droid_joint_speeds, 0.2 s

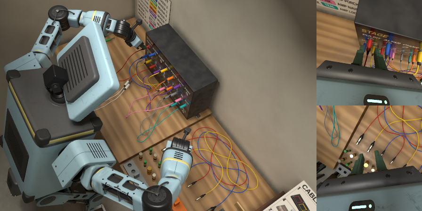R joints -22 119 31 118 102 -43 -2, 474 -306 175, 26 27 -93, 70 -71 -1, 30. L joints 123 51 -99 99 69 -65 54, 634 288 245, 57 0 -82, 0 -100 0, 27. Torso joints 436. Base. Camera 10 -743 1519, 32 43 -84, 84 -53 5

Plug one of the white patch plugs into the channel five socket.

[-0.03, 0.02, 0.00, -0.01, 0.00, 0.02, 0.00, 0.73, 0.20, 0.24, -0.02, 0.63, 0.35, -0.48, 0.23, 0.71, 0.004, 0.000, 0.000, 0.00]
